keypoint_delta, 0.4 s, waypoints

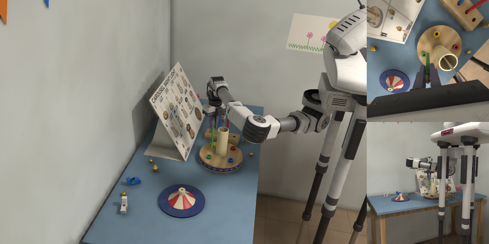R 170 892 1476, 0 100 0, 86 0 51, 11. Base. Camera 1912, 1 51 86, 100 -3 0

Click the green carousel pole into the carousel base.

R504516470510500506492500496
